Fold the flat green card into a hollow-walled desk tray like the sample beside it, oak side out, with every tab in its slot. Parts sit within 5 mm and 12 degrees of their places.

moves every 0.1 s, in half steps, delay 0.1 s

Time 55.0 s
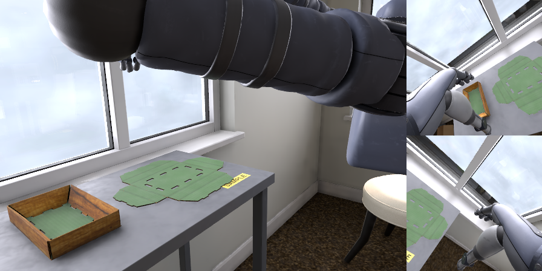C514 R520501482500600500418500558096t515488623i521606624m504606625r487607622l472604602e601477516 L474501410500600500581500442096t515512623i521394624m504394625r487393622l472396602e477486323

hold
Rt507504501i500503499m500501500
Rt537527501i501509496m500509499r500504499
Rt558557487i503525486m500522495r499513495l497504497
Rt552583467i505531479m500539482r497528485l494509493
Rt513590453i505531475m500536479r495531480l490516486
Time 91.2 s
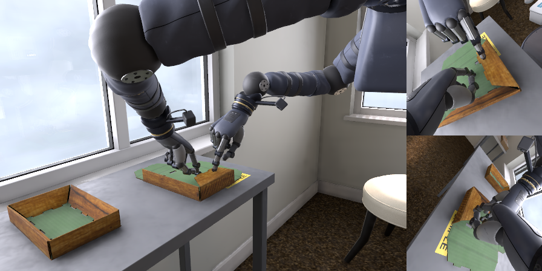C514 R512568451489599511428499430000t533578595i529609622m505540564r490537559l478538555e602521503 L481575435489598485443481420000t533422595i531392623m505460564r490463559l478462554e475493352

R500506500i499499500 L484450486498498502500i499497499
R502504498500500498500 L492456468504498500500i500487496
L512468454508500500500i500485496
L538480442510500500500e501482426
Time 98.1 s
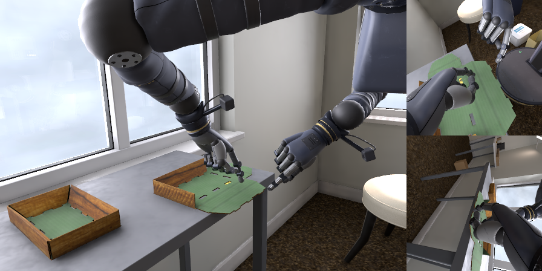C514 R545574434449577539433493426000t533578595i529610621m505540564r490537559l478538555e632528498 L508571422504595468440476423000t533422595i529390622m505460564r490463559l478462554e474488351

hold
R500516502500498500500 L504508502
R496532506 L506518504500498500500
R492536510500498500500 L502528502
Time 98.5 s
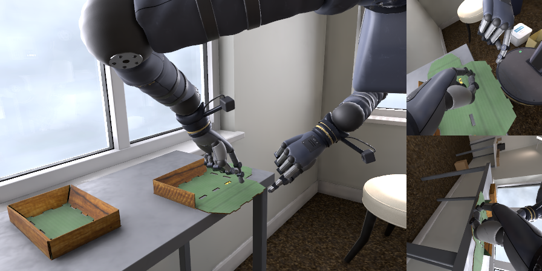C514 R545576434449577539433493426000t533578595i529610621m505540564r490537559l478538555e632528498 L508572423504595468440476423000t533422595i529390622m505460564r490463559l478462554e474489351

R486530514 L498532498
R478518518 L496530494
R474504522 L496534488
R476488522500500500500 L498534488
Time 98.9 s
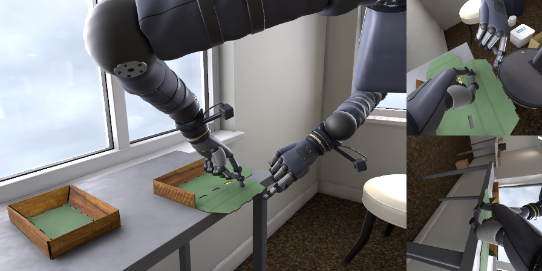C514 R542581437448576539434493425000t533578595i529610621m505540564r490537559l478538555e632528498 L508576423506595471441480422000t533422595i532390621m505460564r490463559l478462554e474491351

R480474518 L502530490490500504500
R482466516 L506528488i496502501
R480462518i497499501 L508528488488502506500i495503501
R476462522498502500500i495499501e480480522 L510528488i495503501
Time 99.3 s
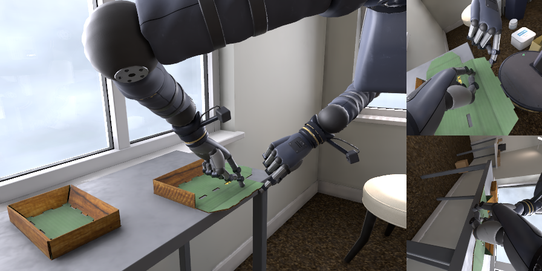C514 R539577439448577538435493425000t533578595i534610621m505540564r490537559l478538555e629526500 L508576422509596472441483421000t533422595i531388620m505460564r490463559l478462554e475493348

R472468526496502498500i494499501e476478522 L510528488486502506500i495504501
R468478530494504496500i493499501e476478520 L508528488
R466488530494504494500i494499501 L506528488484504508500
R466494530494504494500i494499501 Li497502502
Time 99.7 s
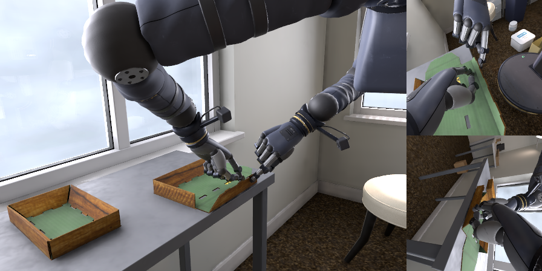C514 R534571443450579536434493425000t533578595i532610621m505540564r490537559l478538555e625521505 L509576422511595472441484421000t533422595i528388620m505460564r490463559l478462554e475493348

R472498526494504494500i494499501 L506528490486504508500i498505503
R488498514500504498500 L504526492
R502500500506506500500i492499501 L504524494488504510500
R518504484510510500500i491499501 L504512502490502514500
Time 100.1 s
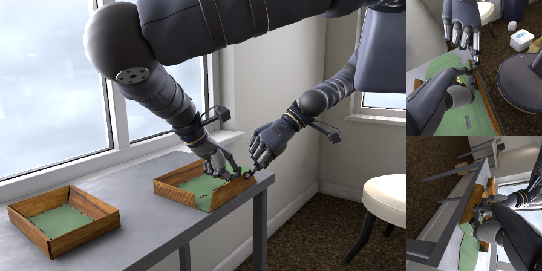C514 R532571445453581534435494424000t533578595i533611621m505540564r490537559l478538555e621518507 L508576422511595471441483421000t532422594i529389621m505460564r490463559l478462554e475493348

R530504472512514498500i491498501 L504500508492502516500t501501500i497505502e496480532
R530504470512516494500i494498500 L498486514496502518500e494472528
R522504474512514492500 L488474520502502520500e492464516
R512506482512512492500i500500499 L460470532508500522500i501500500
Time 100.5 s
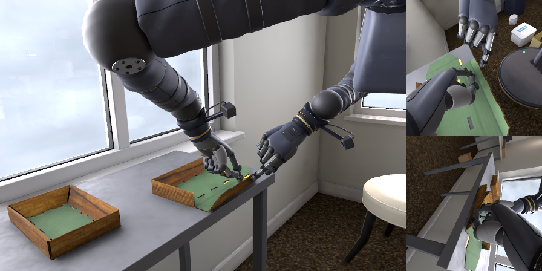C514 R537571440458579544429501430000t533578595i523609622m505540564r490537559l478538555e622525502 L508574425503596471442478422000t533422595i526393623m505460564r490463559l478462554e474490351

R504506488512510490500i505501500 L434478543510500522500t500499500i502497499
R500506494510510490500 L420494553510500518500i503497499
R496506498508510492500i504501500 L422512557508500514500
R494506502506508492500i502500500 L442524544506500508500i501499499
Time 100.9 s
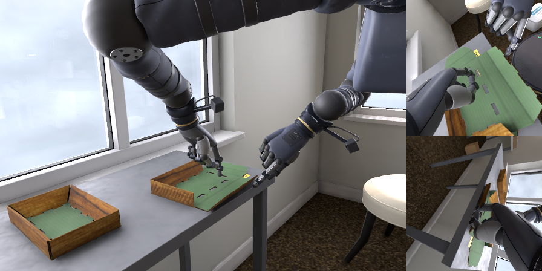C514 R539572439467578553424511436000t533578595i527610622m505540564r490537559l478538555e617530496 L494571434490597478445476420000t533422595i528391622m505460564r490463559l478462554e474486354

R492504502506506494500 L466530522504500504500e506514520
L482536500
R498500500 L488542488
L492544486
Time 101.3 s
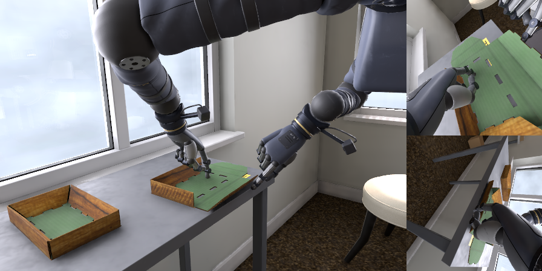C514 R538573439471577557422516439000t533578595i529610622m505540564r490537559l478538555e613532493 L487575439488598482445479419000t533422595i532390620m505460564r490463559l478462554e475489359

Li497500501
Li496503502
L498536494i495504503
Li495502502
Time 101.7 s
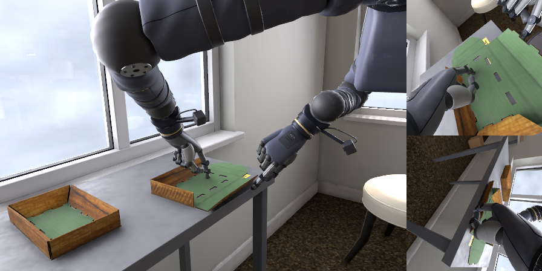C514 R538573439471577557422516439000t533578595i529610622m505540564r490537559l478538555e613532494 L486576438491599486444483419000t533422595i532387620m505460564r490463559l478462554e475492356

Li494503502
R496504506 Li494504502
R494504508 Li493505502
R494504508
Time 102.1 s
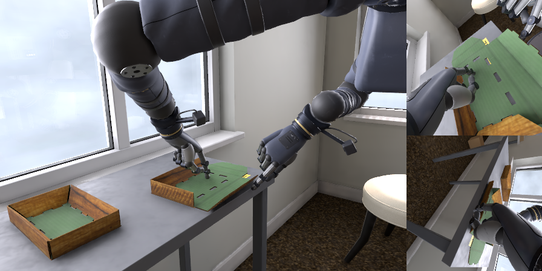C514 R538573439471577557422516439000t533578595i529610622m505540564r490537559l478538555e613532494 L486576438491599486444484419000t533422595i532388620m505460564r490463559l478462554e475492355

Li492505502
Li492506503
hold
R492502510 Li492507503
R478502526500496498500 Li492505502
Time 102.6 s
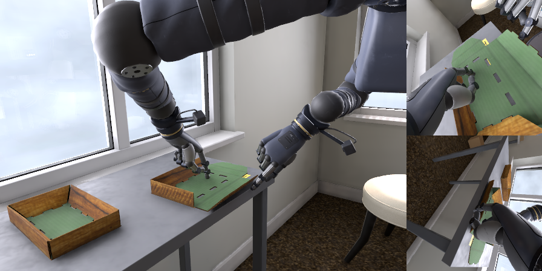C514 R538573439471577557422516439000t533578595i529610622m505540564r490537559l478538555e613532494 L487575438491599486444484419000t533422595i530388621m505460564r490463559l478462554e475492355

R468500540498494498500 Li492504502
R470494536496496498500e488474528 L498536494
R474488524496498496500 L500536494i492504501
R476478520494500494500 L504534490i495507502
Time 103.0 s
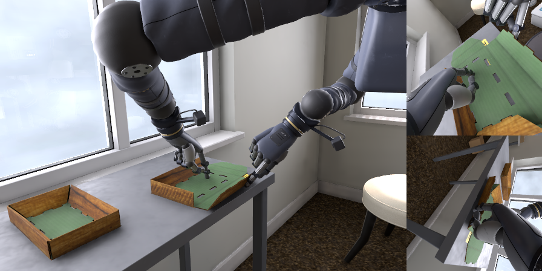C514 R533573444470578556424516437000t533578595i530609622m505540564r490537559l478538555e612528498 L487576438491599486444484419000t533422595i527386621m505460564r490463559l478462554e475492355

R474472518492500494500i497502499 L506534486i496509503
R472474522492500494500i497502499 Li499510503
R468478526492502492500 Li501512504
R466484528492504492500i495503499 L500534492484500510500i502513504
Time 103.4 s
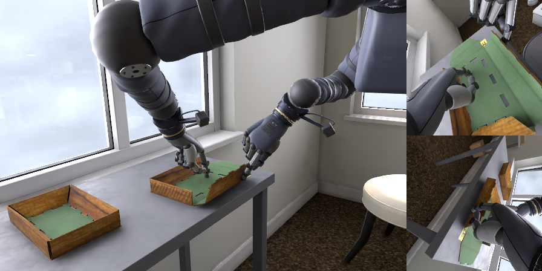C514 R530568447474582551426517435000t533578595i533607622m505540564r490537559l478538555e608524502 L488576438491599487445484418000t533422595i522384619m505460564r490463559l478462554e475492355

R468492526492504492500i493503499 Li503513504
R476500520 Li503513504
Ri493503499 Li503514505
Ri493503500 Li503513504
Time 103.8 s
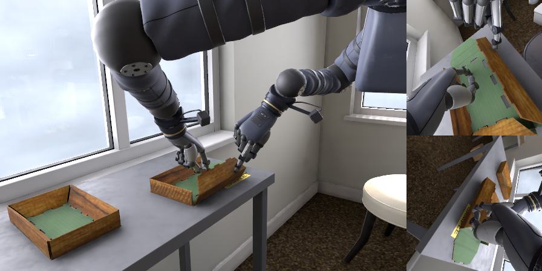C514 R526565450478586546428517433000t533578595i531608621m505540564r490537559l478538555e605520504 L488576438490599486446483418000t533422595i524386619m505460564r490463559l478462554e475492355

Ri494502500 Li504513505
Ri495503499 Li504515505
Ri497504499 Li504514505
Li503515505
